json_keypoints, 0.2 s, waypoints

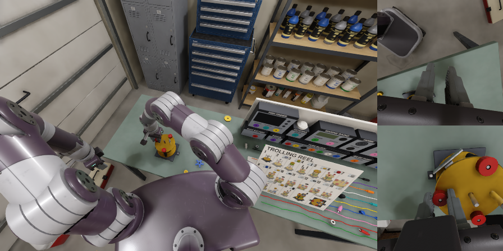R 440 90 132, 1 0 -100, -39 -92 0, 26. L 304 341 240, 0 0 -100, 87 50 1, 22. Base. Camera 11 -13 908, 53 -12 -84, -22 -98 0
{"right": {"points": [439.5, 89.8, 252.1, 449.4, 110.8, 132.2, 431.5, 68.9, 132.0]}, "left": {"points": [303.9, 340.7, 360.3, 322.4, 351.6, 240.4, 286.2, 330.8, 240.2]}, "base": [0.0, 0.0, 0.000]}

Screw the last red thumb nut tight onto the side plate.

{"right": {"points": [440.8, 89.1, 252.1, 453.8, 102.5, 132.3, 429.1, 77.3, 132.0]}, "left": {"points": [304.3, 340.7, 360.2, 322.8, 351.6, 240.3, 286.5, 330.8, 240.1]}, "base": [0.1, 0.1, 0.000]}
